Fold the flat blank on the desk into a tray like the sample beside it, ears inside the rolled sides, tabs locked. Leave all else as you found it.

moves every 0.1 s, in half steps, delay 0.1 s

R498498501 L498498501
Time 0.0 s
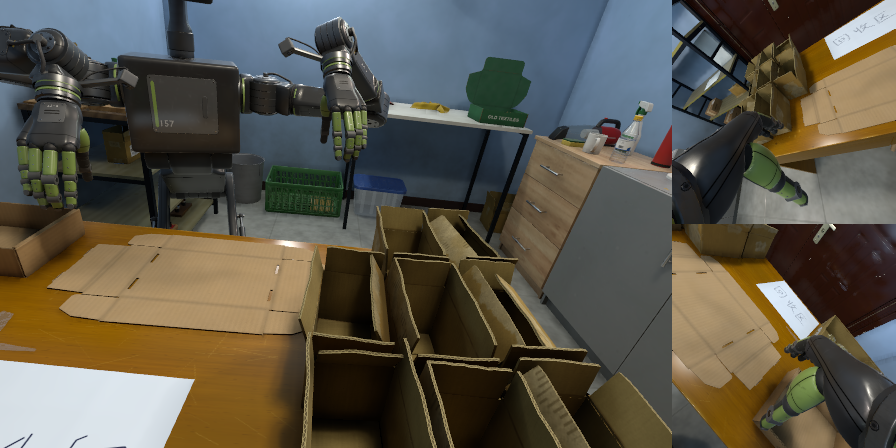C528 R399565385500600500532500405096t515488623i521606624m504606625r487607622l472604602e313520413 L505545423500600500468500595096t515512623i521394624m504394625r487393622l472396602e532536502

B499504497
B498513490
B497525480
B496537470
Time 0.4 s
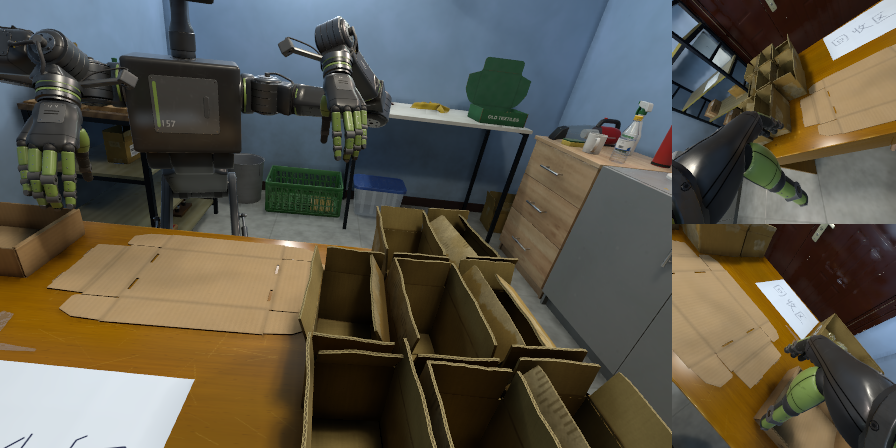C528 R399566387500600501529501404096t515488623i521606624m504606625r487607622l472604602e315520418 L506545422500600500471500596096t515512623i521394624m504394625r487393622l472396602e536536501

B494548462
B494555457
L502498504 B494559454
B494559453
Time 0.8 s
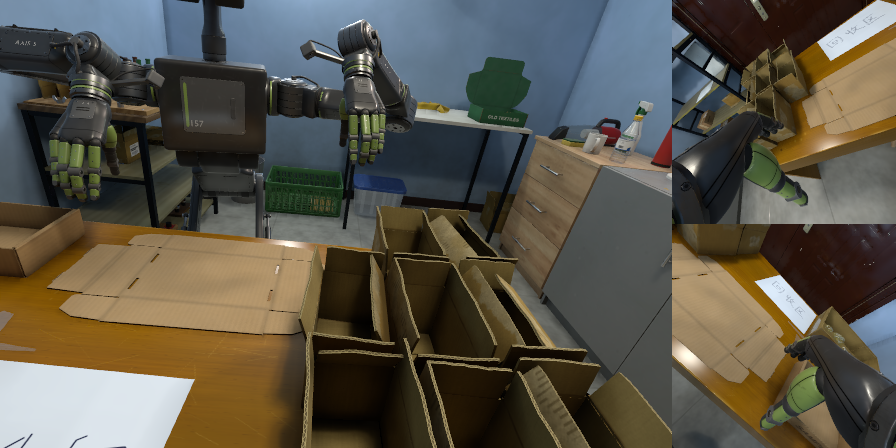C528 R406565398500600500517500401096t515488623i521606624m504606625r487607622l472604602e326520438 L516545419500600500483500599096t515512623i521394624m504394625r487393622l472396602e555536493

B494557454
B494553457
B494547463
B495537471
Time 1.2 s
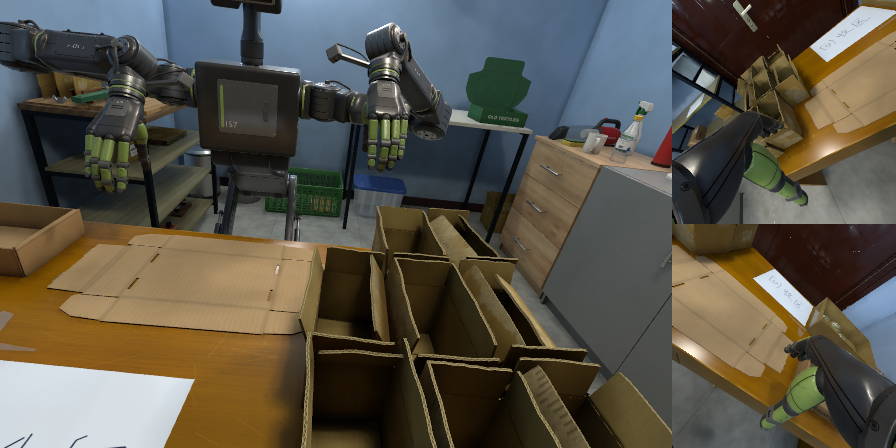C528 R414565407500600501504501400096t515488623i521606624m504606625r487607622l472604602e339520458 L526545414500600500496500600096t515512623i521394624m504394625r487393622l472396602e574536482

B497526480
R494500501 B499513489
hold
hold
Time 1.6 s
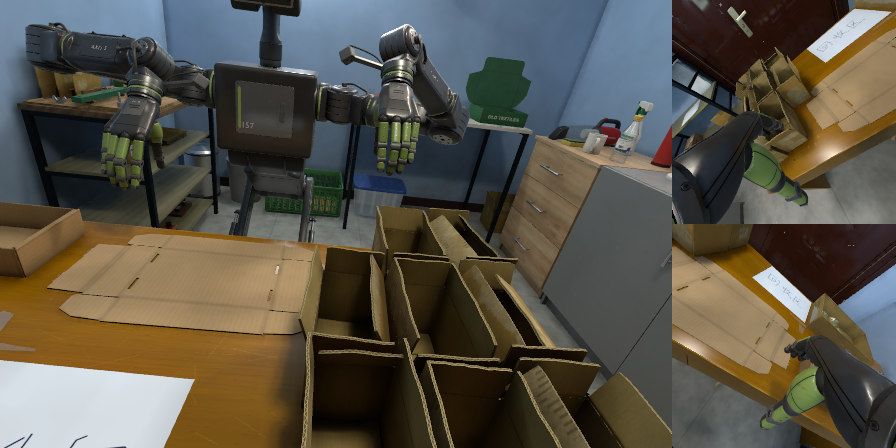C528 R416565410500600501500501400096t515488623i521606624m504606625r487607622l472604602e343520464 L528545411500600500500500600096t515512623i521394624m504394625r487393622l472396602e579536477

hold
hold
hold
hold
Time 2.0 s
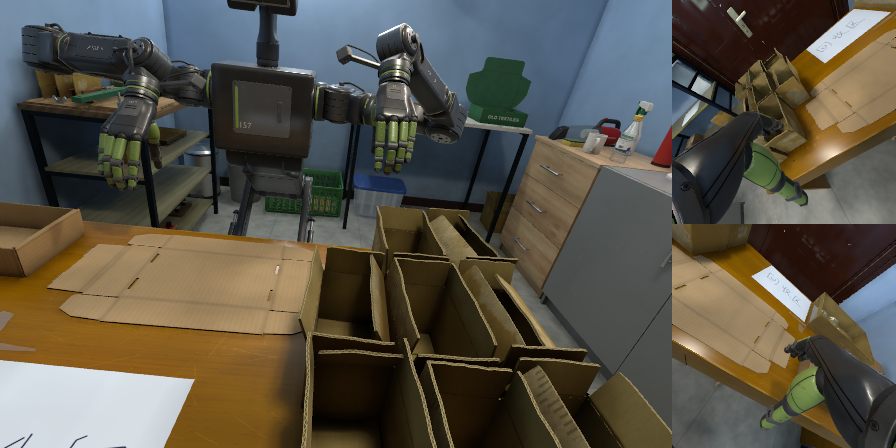C528 R416565410500600501500501400096t515488623i521606624m504606625r487607622l472604602e343520463 L528545411500600500500500600096t515512623i521394624m504394625r487393622l472396602e579536478

hold
hold
hold
Re499524494
Re502548486
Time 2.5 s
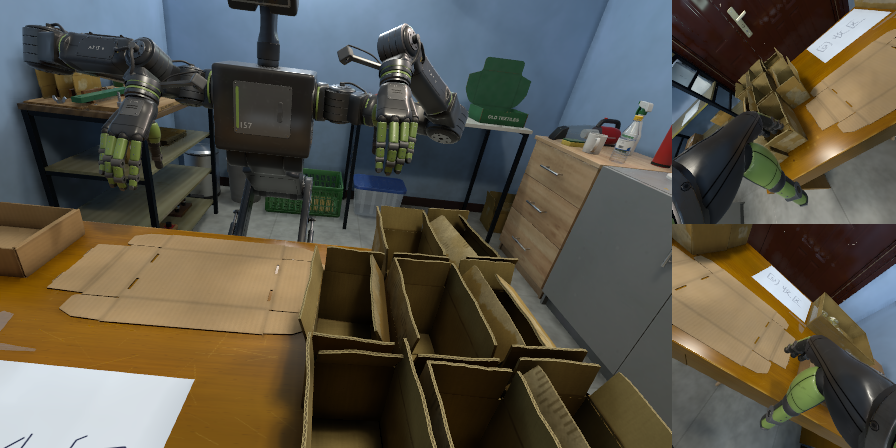C528 R416565410500600501500501400096t515488623i521606624m504606625r487607622l472604602e343522463 L528545411500600500500500600096t515512623i521394624m504394625r487393622l472396602e579536478

Re502554486
Re507552486
Re507550488
Re511552486
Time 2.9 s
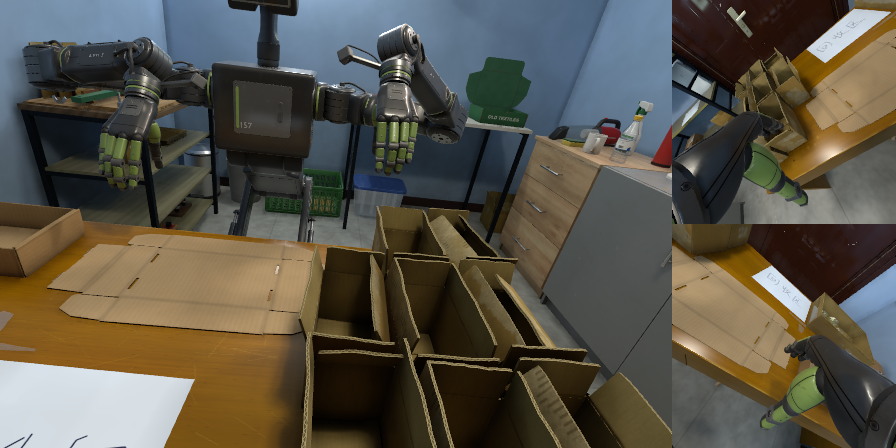C528 R416565410500600501500501400096t515488623i521606624m504606625r487607622l472604602e344533460 L528545411500600500500500600096t515512623i521394624m504394625r487393622l472396602e579536478

R501498502e513554485 Le502498499
Re515556486
Re516548488 Le503498501
hold
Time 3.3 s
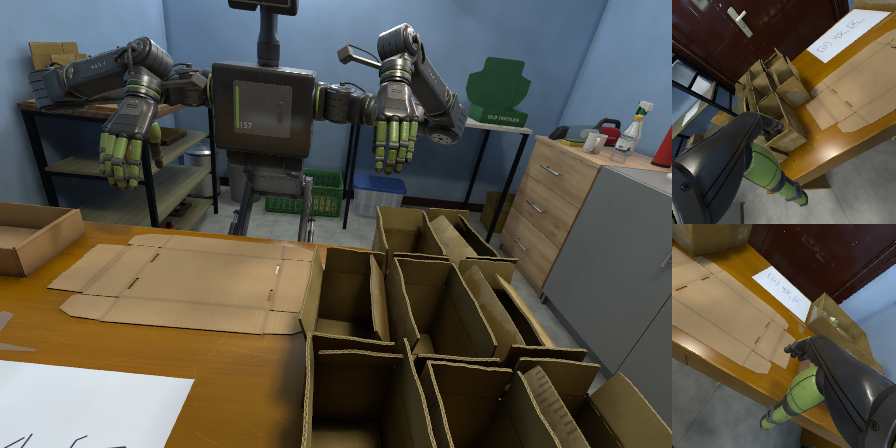C528 R416566410501600501500501400096t515488623i521606624m504606625r487607622l472604602e347545457 L528545411500600500500500600096t515512623i521394624m504394625r487393622l472396602e579537478

hold
hold
hold
R504498467501498502500t500503501i500497501m500496500r500497500l500498501 L462498496500502500500t500497501i500503501m500504500r500504500l500502501
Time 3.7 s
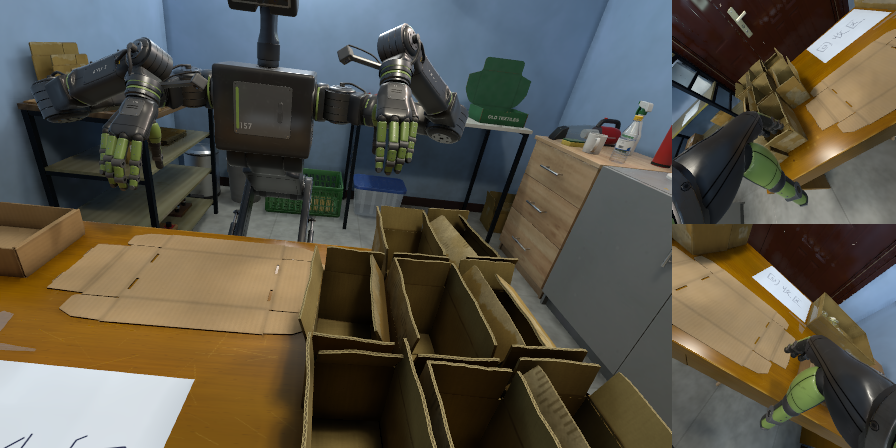C528 R416565410500600501500501400096t515488623i521606624m504606625r487607622l472604602e347545457 L528545411500600500500500600096t515512623i521394624m504394625r487393622l472396602e579536478

R509498431501496502500t500512501i500488501m500488500r500488500l500491505 L425498492502504499500t500489501i500512501m500512500r500512500l500509505
R511500413502496499500m500488500r500488500l500492504 L406502481502504499500t500488501m500512500r500512500l500508504
R511502408502496499500t500512500i500489500m500488500r500489500l501493503 L406502474502504499500t500488500i500511500m500511500r500511500l501507503
R513502407500496500500t500509501i500497500m500498500l501495502 L406506465503504501500t500490501i500503501m500502500r500505500l501505502
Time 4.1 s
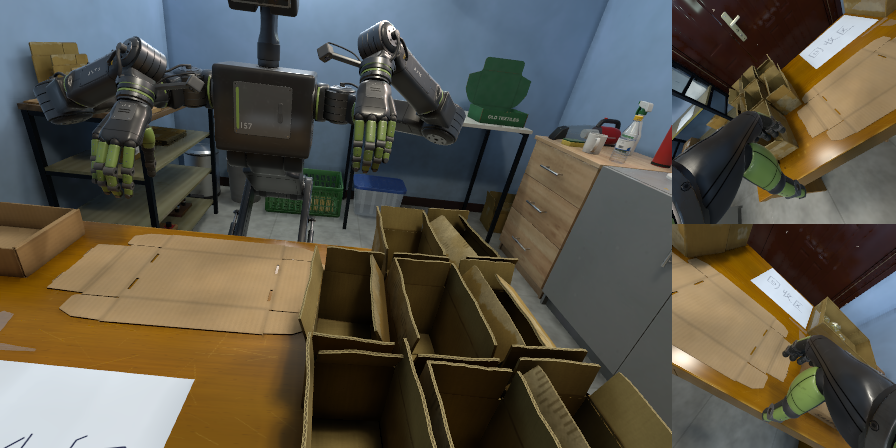C528 R418566395500600503503503400080t515500624i521594625m504594625r488595622l472595607e355545451 L513545408500600501503499600080t515501625i521406625m504406625r488405622l472405607e569535464

R515502406500494500500t500503500i500497500m500497500l500498501 L408508456503504501500t500497500i500503500m500504500r500503500l500502501
R515506406t500512500i500494500m500496500 L415514443500504500500t500488500i500506500m500504500
R515512406500496500500t500499500i500499500m500497500r500499500 L419518432500504500500t500501499i500500499m500502500r500501500
R514518409501496502500t500497500 L428524424500504500500t500492500i500503500m500503500
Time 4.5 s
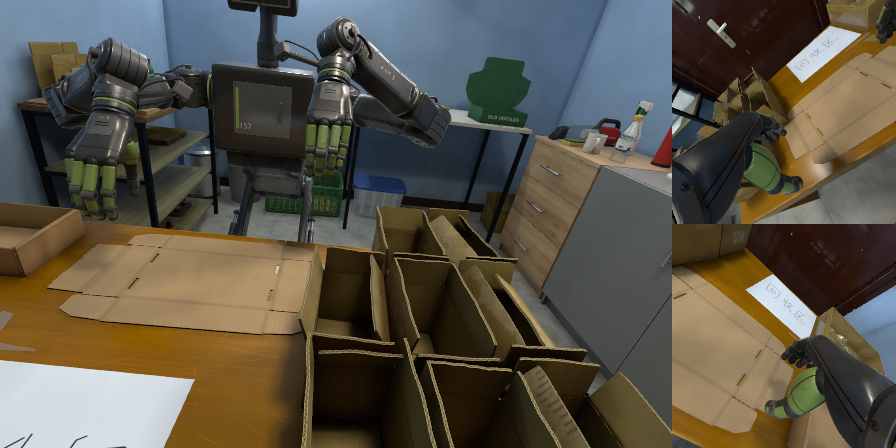C528 R422567375500600504506504400063t515510625i521587626m504589625r488591622l473591608e367544444 L493548397500600503506497600063t515490625i521413626m504411625r488409622l473409608e553535450

R514522413500496500500m500501500 L438528417500504500500t500506500i500498500m500499500e433500461
R513528421500496500500 L450532413500504500500i500499500m500499500
R510534429498496501500 L458534412500504500500
R508540443498496501500 L468540415500504500500
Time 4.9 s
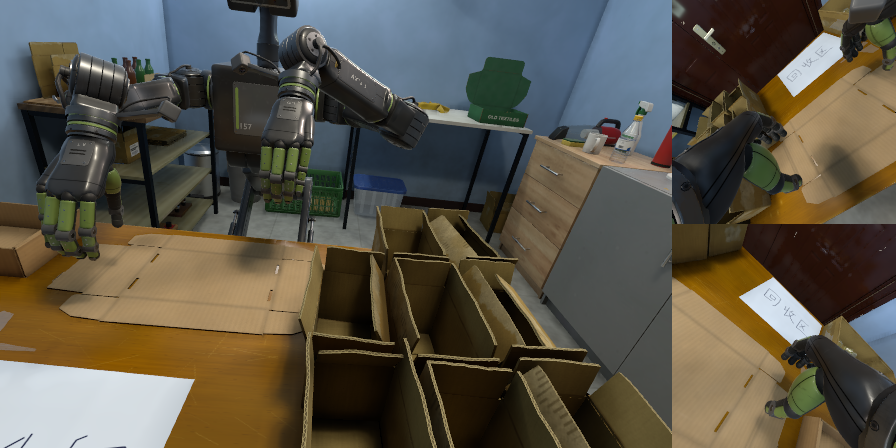C528 R425574356500600507510507401070t515505625i521589626m504589625r488590622l473591608e382543439 L480555379501600505509495599068t515494625i521411626m504411625r488410622l473409608e538535442

R505544455500496500500 L476544418500504500500
R503544470 L483548424498504501500
R502540481498498501500 L489552430498504501500
R500534491 L495554438500504500500
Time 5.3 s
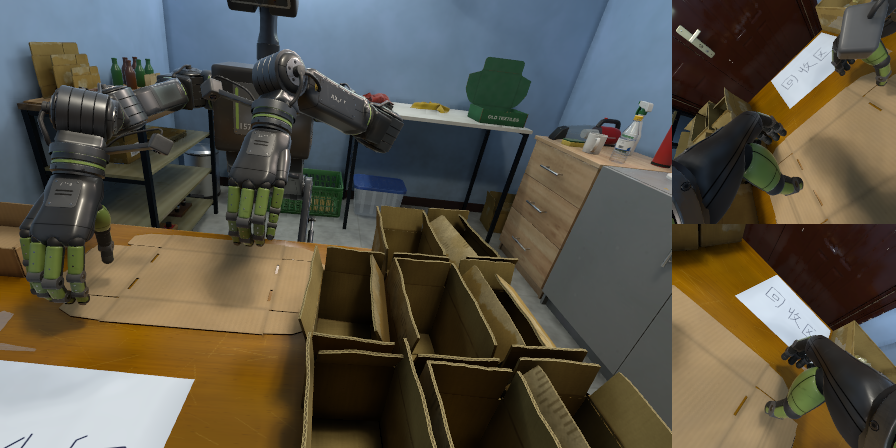C528 R426584347499600508512508401070t515505625i521589626m504589625r488590622l473591608e393544437 L475565361501600506512494599070t515495625i521411626m504410625r488410622l473409608e524538438

R500524496 L496552446500504500500
R500512500 L499552456
L501552466498502501500
L503548474
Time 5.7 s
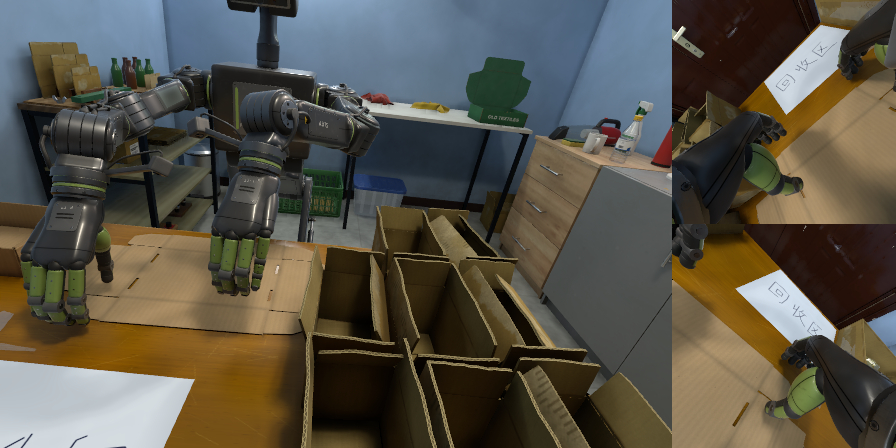C528 R426589346499600507513507401070t515505625i521589626m504589625r488590622l473591608e394545437 L473577350501600507515493599070t515495625i521411626m504410625r488410622l473409608e513540437

L503544483
L502536490
L502526495
L502512499
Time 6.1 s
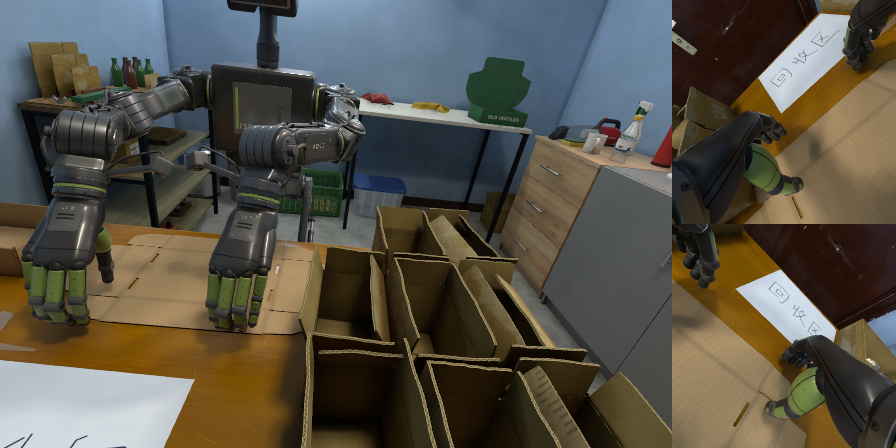C528 R426589346499600507513507401070t515505625i521589626m504589625r488590622l473591608e394545437 L474586346501600507515493599070t515495625i521411626m504410625r488410622l473409608e508543437

hold
hold
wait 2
R500496504 L501496506
hold
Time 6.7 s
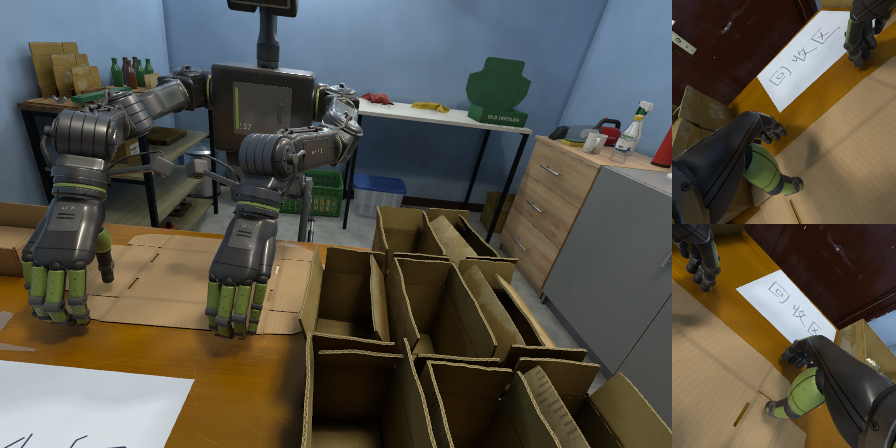C528 R426589346499600507513507401070t515505625i521589626m504589625r488590622l473591608e394545437 L474587346501600507515493599070t515495625i521411626m504410625r488410622l473409608e508543437

R500496504
hold
hold
R506498504 L505496506
R512498506 L510496511
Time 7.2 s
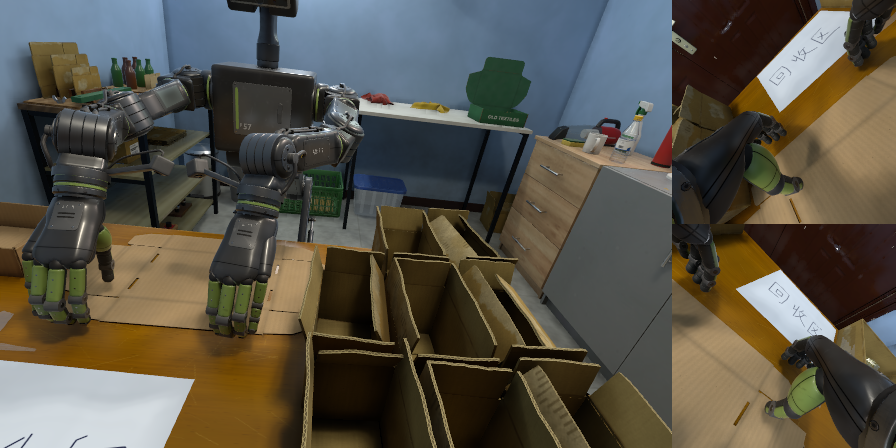C528 R427588346499600507512507401070t515505625i521589626m504589625r488590622l473591608e394545437 L474587346501600507515493599070t515495625i521411626m504410625r488410622l473409608e509544437

R516498506500498500500e509494500 L512498512
R514500507e506494499 L511498510e513498498
R507498505 Le504496498
hold
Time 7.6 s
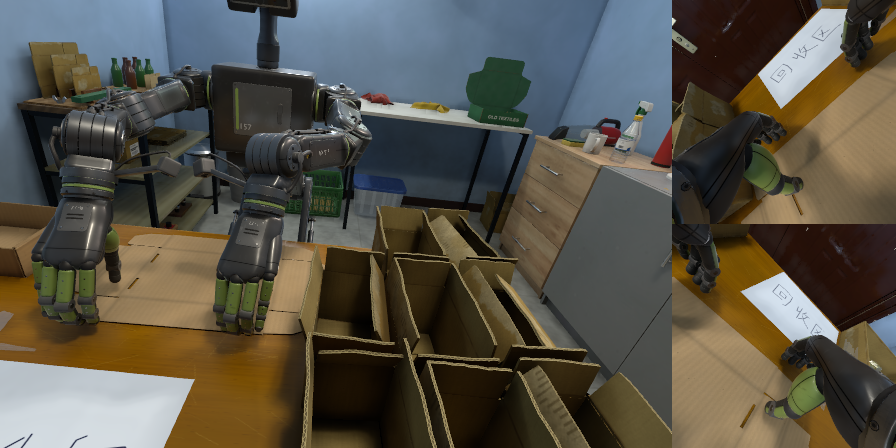C528 R429588347499600507513507401070t515505625i521589626m504589625r488590622l473591608e394545437 L476587347501600506515493599070t515495625i521411626m504410625r488410622l473409608e513544437

L500500504
hold
hold
R502498504 L502500504
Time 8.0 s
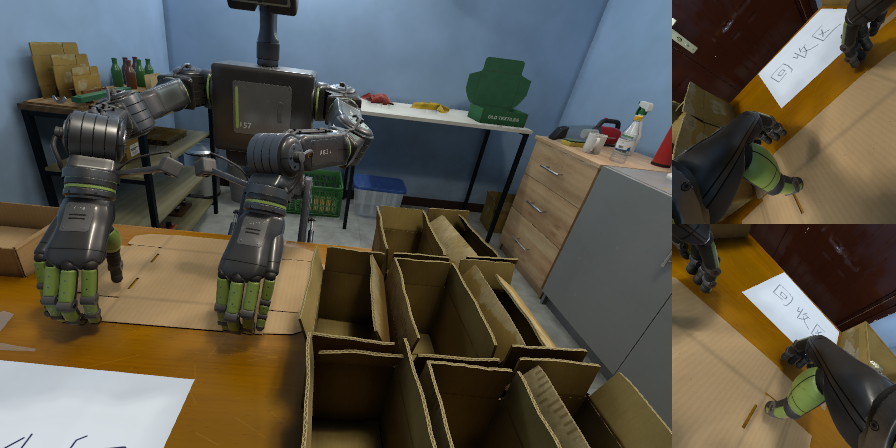C528 R429589347499600507513507401070t515505625i521589626m504589625r488590622l473591608e394545437 L476587347501600507515493599070t515495625i521411626m504410625r488410622l473409608e514544437

R501508502 L501508502
R501518502 L501518502
R499516503 L499516503
R499508503 L499508503
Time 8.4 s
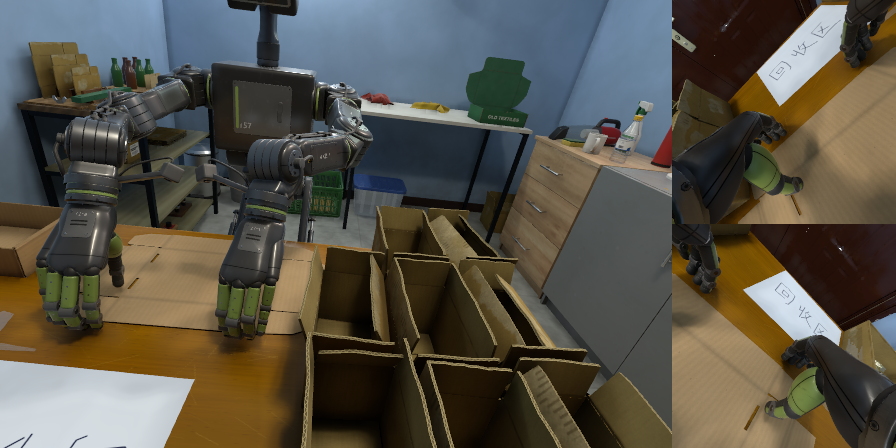C528 R429592347499600507513507401070t515505625i521589626m504589625r488590622l473591608e395546437 L476590347501600507515493599070t515495625i521411626m504410625r488410622l473409608e513546437

R499502503 L499502503
R498504505 L500502504
R499504507500500500500 L502502508
R500504513 L500502513502500499500
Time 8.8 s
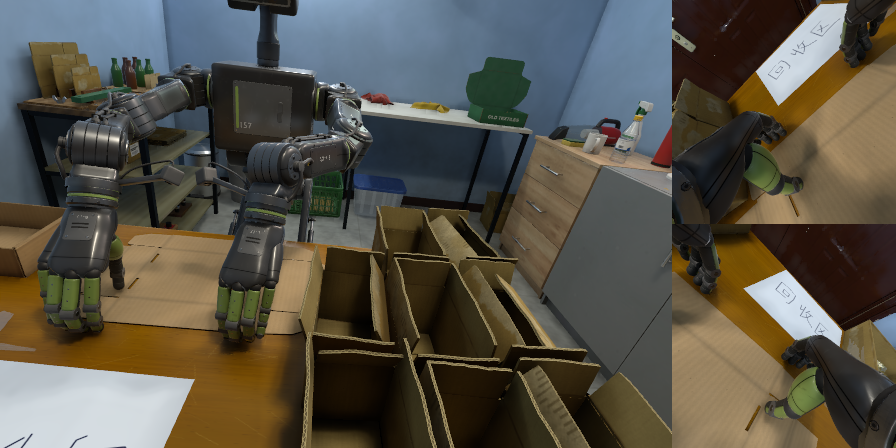C528 R429592347499600506513506401070t515505625i521590626m504590625r488590622l473591608e394547437 L476591348501600506515494599070t515495625i521411626m504410625r488410622l473409608e514547437

R499502531504500500500 L500502529m500501500
R500502547507498501500i500499499 L502502546504502498500
R500502555507498501500m500498500 L503502556506502499500m500502501
R502502559509498500500i500499500 L502500559506504499500
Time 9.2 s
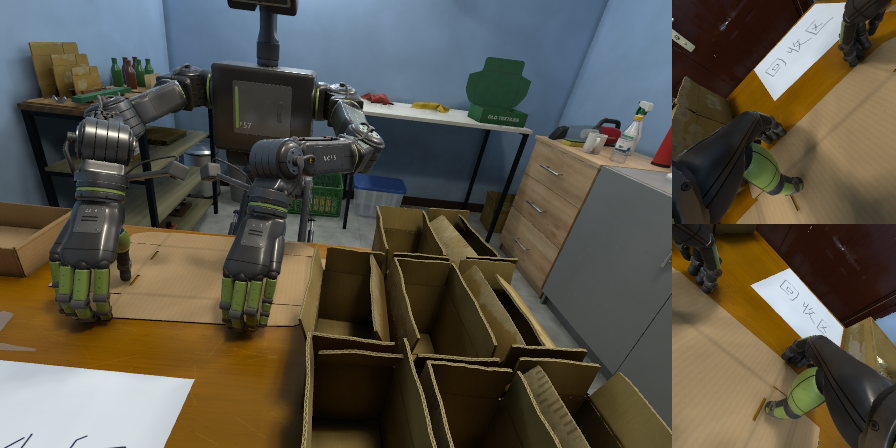C528 R429592355499600508514508401071t515505625i521589625m504591625r488590622l473591608e385550439 L476591355502600507516493598071t515495625i521410625m504409625r488410622l473409608e523550439

R500500560510498502500 L503500561m500503501
R499500558510498502500m500497501 L503500561506502499500m500503500
R500500555509498500500 L503500556506504499500
R502500555509498500500 L501500553506504499500
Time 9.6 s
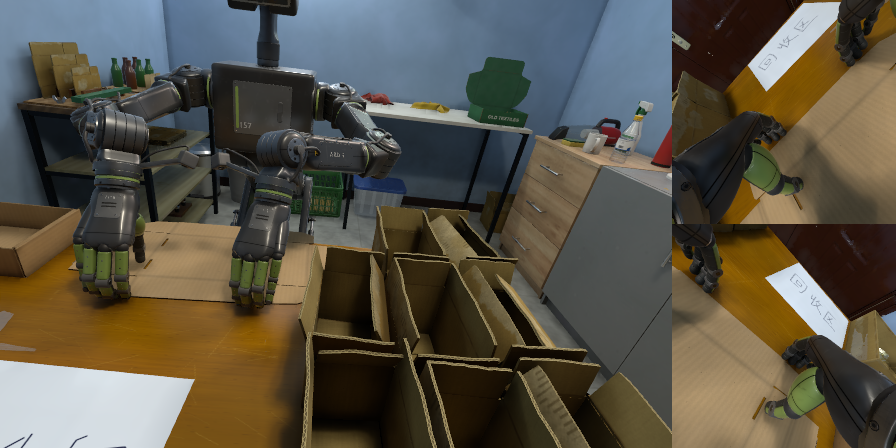C528 R429591366498599513515513402070t515505625i521590625m504589625r488590622l473591608e376553442 L477590367502600509518490598070t515496625i521410626m504411625r488410622l473409608e533553442

R502500550510500502500 L501498548
R499498545510500502500 L501498544506504499500
R499498536509498500500m500499500 L501498535
R500498527509498500500 L500500527504504500500i500501500
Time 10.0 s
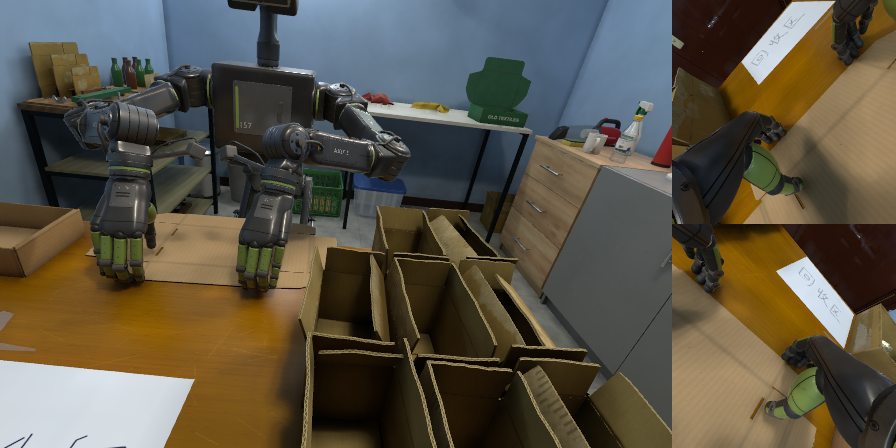C528 R429590376497598518516519403069t515505625i521590625m504588625r488590622l473591608e372554443 L477590377503599512521488597070t515496625i521410625m504412625r488410622l473409608e538554444

R501500515 L502500517
Rm500501500 Lm501500500
Ri500498501
Lm500499500
Rm500501500 L500500500i500502500
R499502498 L500500496 B498500500
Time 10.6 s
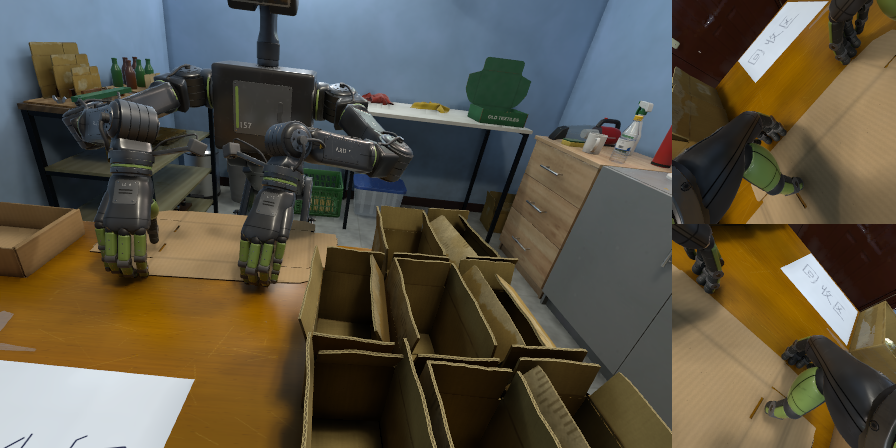C528 R429590377497598520516520403070t515505625i521590626m504589625r488590622l473591608e372554443 L477590378503599513521487597070t515496625i521410625m504412625r488410622l473409608e539554444

R500502491 L499500489 B494500500
R499502485 L500500482m500498500 B491500500
R498502483i500499500 L500500482 B489500500
R498502483 L500500482 B490500500
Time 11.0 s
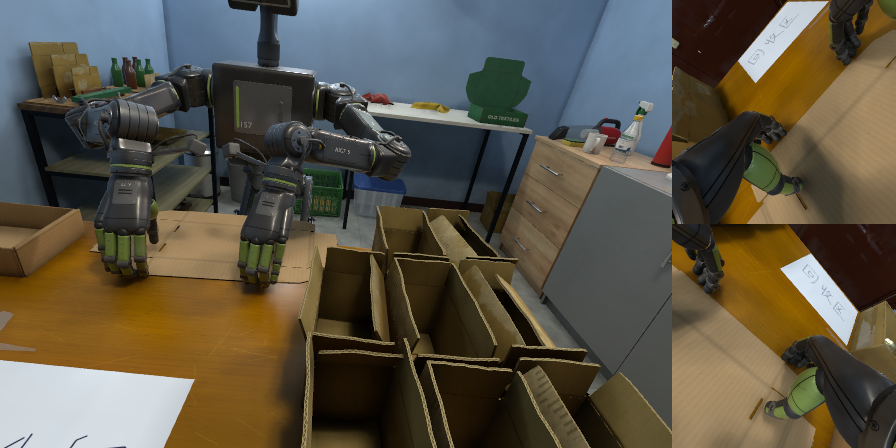C528 R429590377497598520516520403070t515505625i521589626m504589625r488590622l473591608e374553446 L477590378503599513521487597069t515496625i521411625m504411625r488410622l473409608e537554447

R498502487 L500500487 B492500500
Ri501498500 L498500492
Ri501498499
R500502500
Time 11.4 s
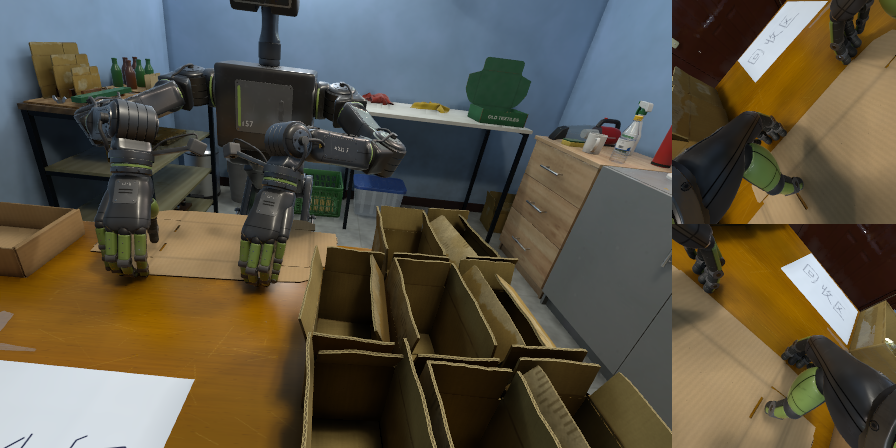C528 R429590378497598520516520403070t515505625i521589626m504589625r488590622l473591608e376553447 L477590378503599513521487597070t515496625i521412625m504410625r488410622l473409608e535553448

R500500500 Li500499500
L501500502i500498500
Rm500502500 Li500497500
Ri499500500
Ri499501500 Li500497500m499499501
Ri499501501m500502501
Li500497500
R500498500i500502501m500502501 L499498503500500500500i500499500
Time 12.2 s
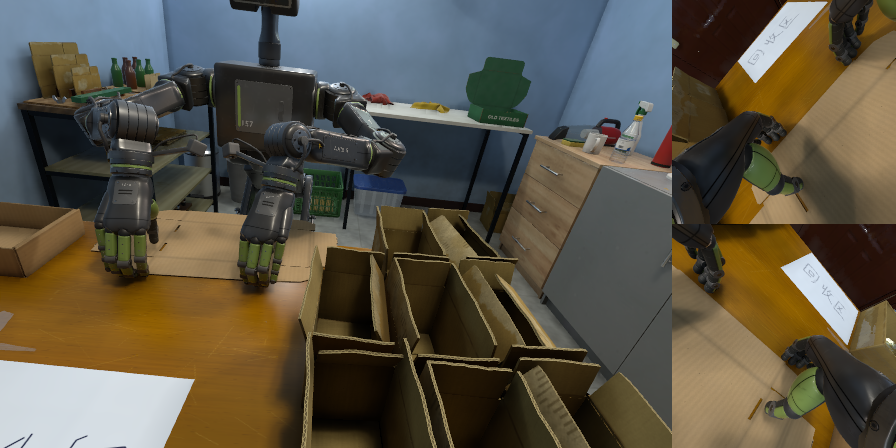C528 R429590377497598520516520403069t515505625i521588626m504589626r488590622l473591608e376553447 L477590378503599513522487597070t515496625i521410626m504411626r488410622l473409608e535553448

R500496496i500502500 L494484520495510503500i500501500
R500494491i500501500m500499500r500498500l500498501 L485464547488522508500
R502494490t500510500i500491500m500489500r500488500l500488501 L476458569484528512500m501500500
R505494491503498501500 L474468584484530512500
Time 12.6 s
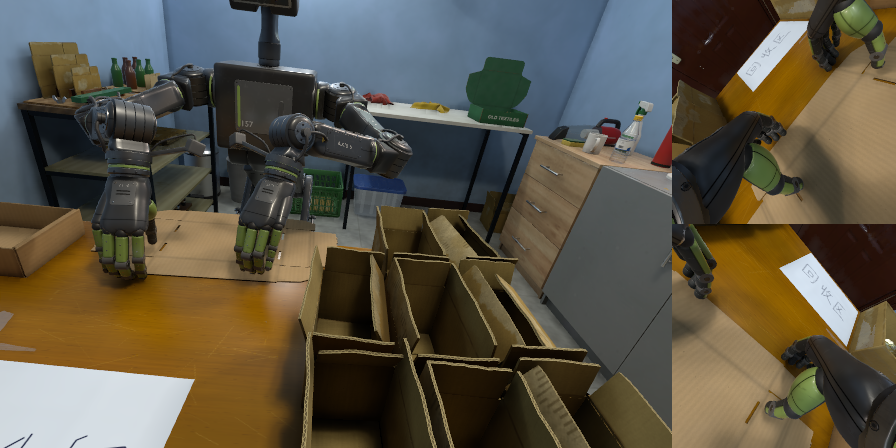C528 R429590375497598521516521404065t515507625i521587626m504586626r488586622l473586610e377552446 L474585386499600505535496594070t515496625i521410625m503410626r488410622l473409608e543555451

R505496493504498500500t500509499i500491499m500488499r500488500l500490499 L472480589483530510500m501501499
R504496494504498500500t500509499i500491499m500494499r500495500l500498499 L473488591485530510500
R504496494505498502500t500503500i500495500m500495500r500495500l500496500 L472494589485530511500
R504498494504496503500t500503500i500495500m500497500 L474500585485530511500e538520533
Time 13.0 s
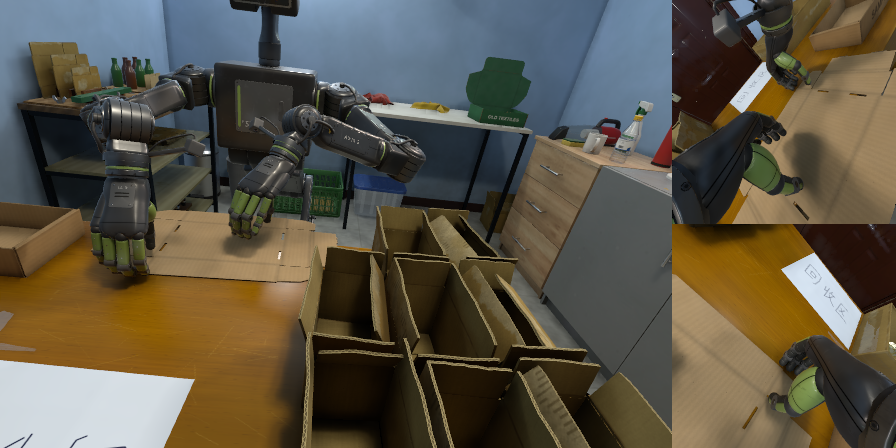C528 R430589374496597524518525405041t515518624i521575625m504574625r488575622l473577609e382550445 L467582405491599493555510583070t515496625i521411625m504411625r488410622l473409608e552559458

R505498493508498503500t500499500i500499500m500499500l500498500 L477506582484532512500e540518536
R505496493514500502500t501510498i500494499m500497499 L480510574484532512500
R508494494519500502500t500502500i500499500m500499500 L483518561485530510500
R507496497520500504500t500510498i500494499m500497499 L488524548485530510500
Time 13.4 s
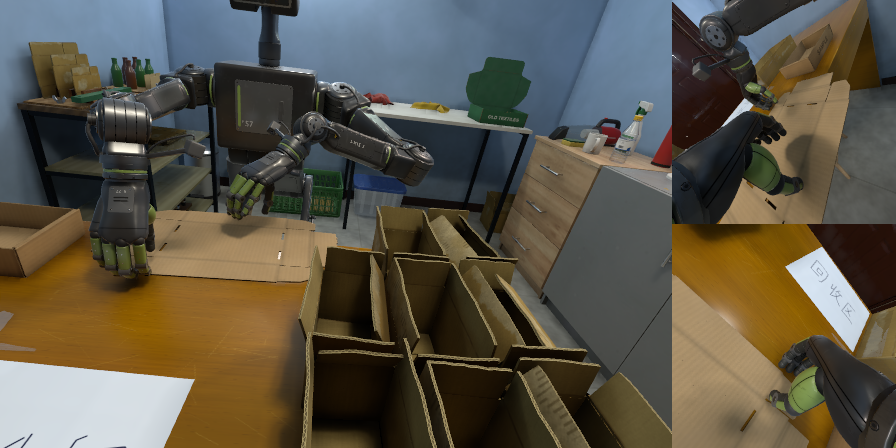C528 R432589372494594534519535408032t516523623i521570625m504571625r488573622l473575609e391546443 L463584420481597484571525566070t515496625i521411625m504411625r488410622l473409608e560564466

R504496500513500505500t499498501i500502501m500501501 L492532530488522508500
R501496502505500502500 L497536512
L497526504
Ri500501500 L498512501
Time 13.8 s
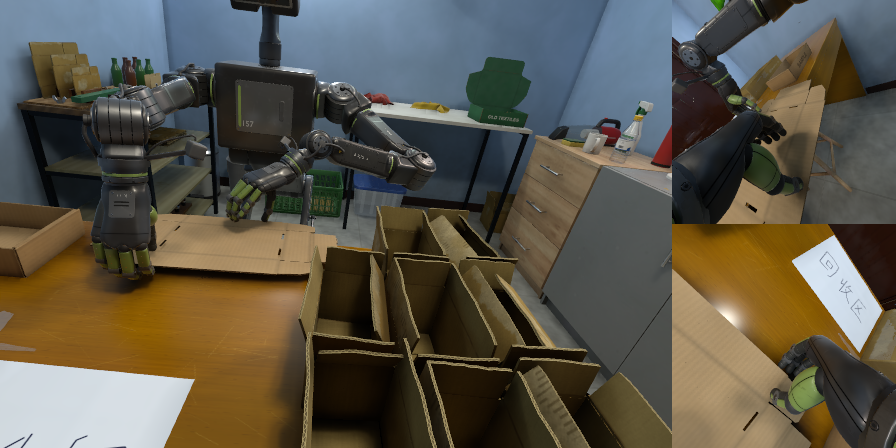C528 R433589372492591540518541411035t515522624i521572626m504572626r488573622l473575609e398543442 L462591424476595481576531557070t515495625i521411625m504411625r488410622l473409608e563568471

R499500507500498500500
R502500517501492502500
R504498522503488501500
R505498524502488499500 L498498501
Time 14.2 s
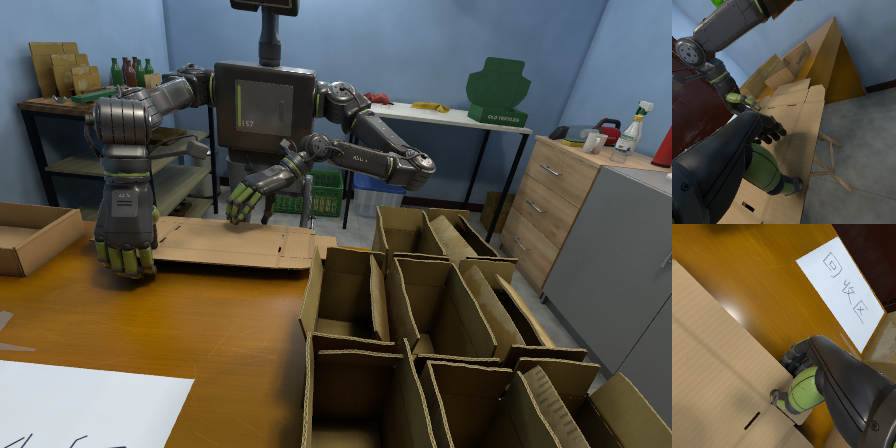C528 R433589375489591540522542412035t515522624i521572626m504572626r488573622l473575609e395544442 L462592424476595481576531558070t515495625i521411625m504411625r488410622l473409608e563568471

R502498517502492499500 L496486491502510495500
L491470477504522489500
R499498503 L490464465507530486500
L489470459506532484500
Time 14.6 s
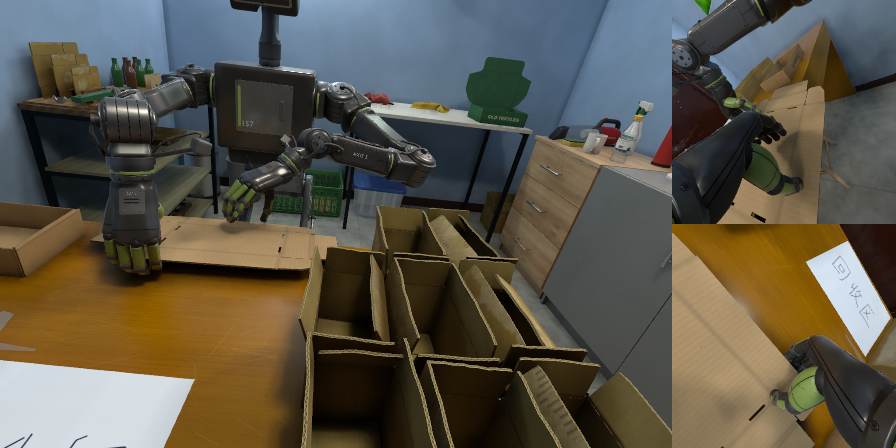C528 R433589377488591541526542413036t515522624i521572626m504572626r488573622l473575609e393545443 L461587420480597487585524547070t515495625i521411625m504411625r488410622l473409608e560562465

L486476453506532484500
L485482454506532484500
L484488452506532484500
L486494451505532482500
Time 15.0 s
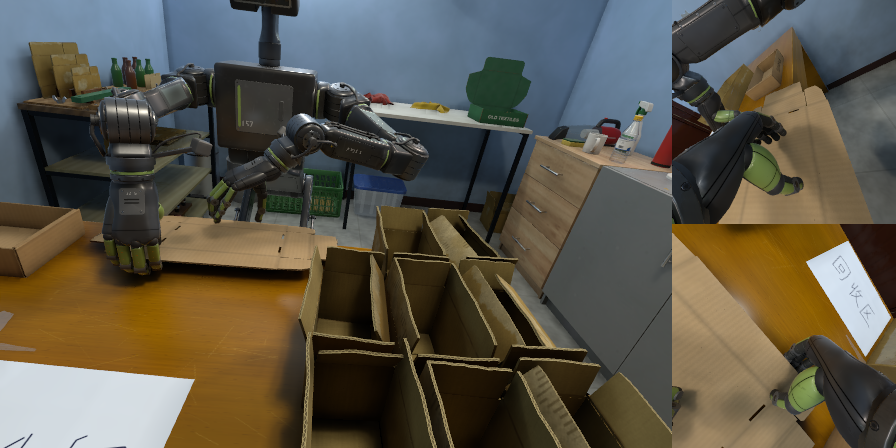C528 R433589377488591541526542413036t515522624i521572626m504572626r488573622l473575609e393545443 L458584409490599496596511526070t515495625i521411625m504411625r488410622l473409608e549556455

L487508455503532483500
L488522461504532485500
L493530477504522489500
L498530492
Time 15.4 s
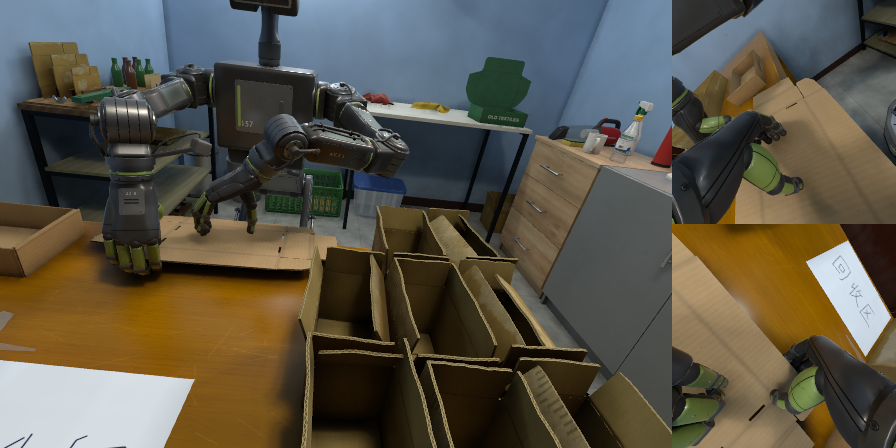C528 R433589377488591541526542413036t515522624i521572626m504572626r488573622l473575609e393545443 L456588401500600500600500504070t515495625i521411625m504411625r488410622l473409608e535554448

L503532501
L504536503e502514504
L504534503m500499502e501508502
Ri500496499 Lm500498502
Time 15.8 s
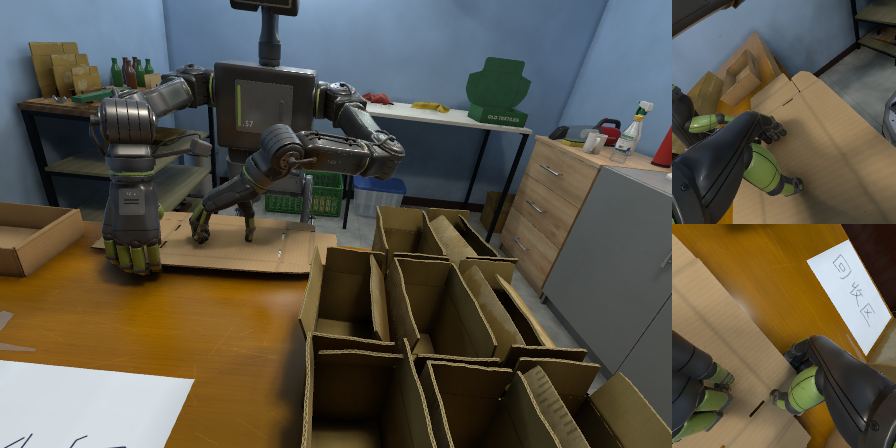C528 R433589377488590541525543413038t515522624i521576626m504572626r488573622l473575609e393545443 L455591401500600499600500504070t515497624i521411625m504413624r488410622l473409608e535554448

Ri500494499 Lt500499500
Lm500496502
Ri500493499 Lt500498500
hold
Ri500493499 Lm499495502
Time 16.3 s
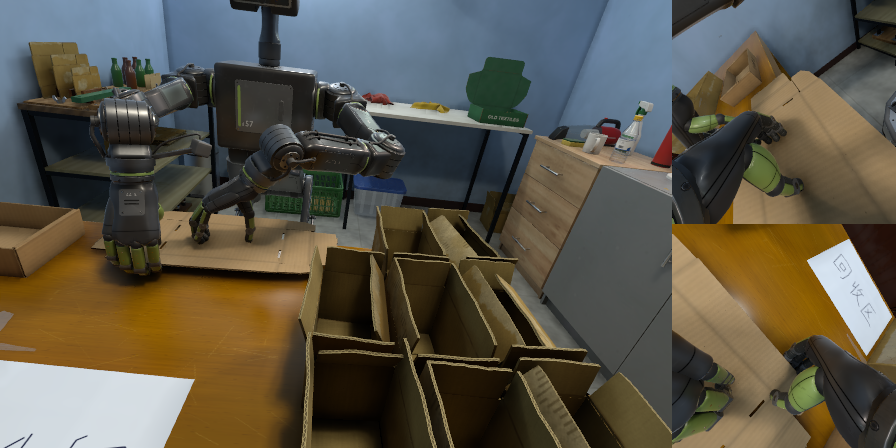C528 R433589377488590541525543413037t515522624i521575626m504572626r488573622l473575609e394545443 L455591401499600499600501504070t515497624i521411625m504413624r488410622l473409608e535555448

Ri500492499
Ri500492498 Lm499494503
Lt500497500
Lm499493503
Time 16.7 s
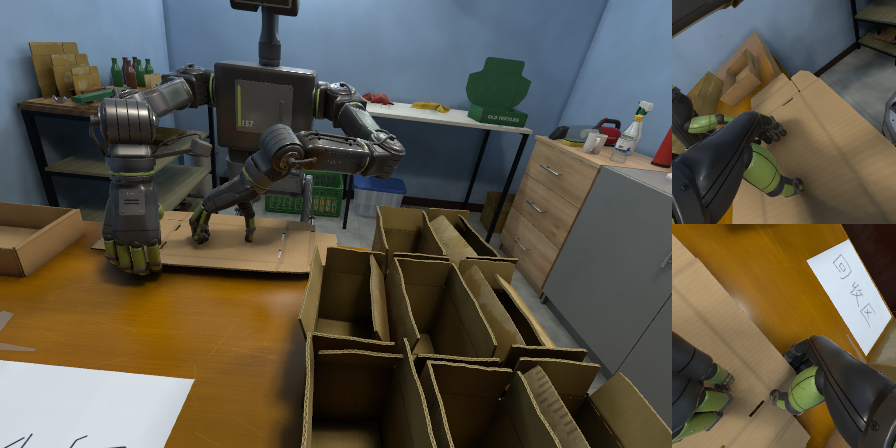C528 R433589377488590541525543413036t515522624i521573625m504572626r488573622l473575609e394545443 L455591401499600499600501504070t515497624i521411625m504413625r488410622l473409608e535555448

Ri500494499
hold
Lt500497501m499493502
R501490502
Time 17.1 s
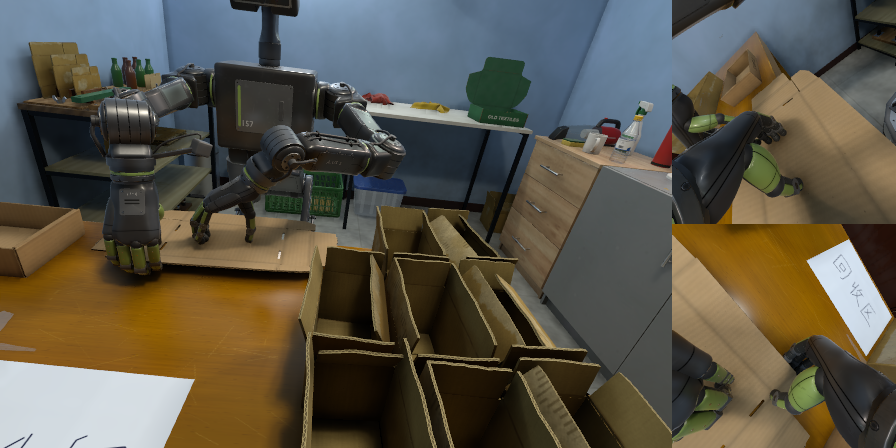C528 R433589377488590541525543413035t515522624i521572625m504572626r488573622l473575609e394545443 L456591401499600499600501504070t515496624i521411625m504412625r488410622l473409608e536555448

R501478506 Lm499492502
R501470511492498497500i500495500
R498472519480498494500
R494474529474500492500t500494500i500501500m500506500r500506500l500506500 Lm499491502
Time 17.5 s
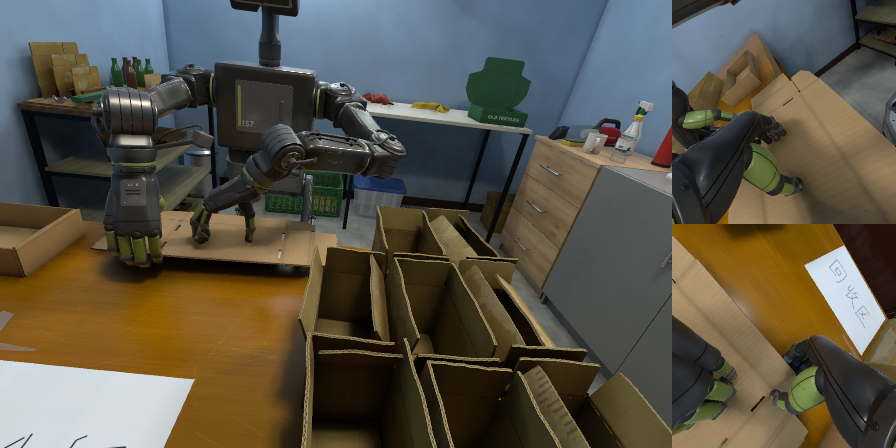C528 R433585379489593535526536411036t515522624i521573626m504572626r488573622l473575609e387547444 L456590401499600499600501504069t515496625i521411625m504412625r488410622l473409608e536555448

R491476537484500494500i500502499
R489478541i500500499
R485484538m500501499e460498513
R478490533496500497500i500492499 Lm499491501
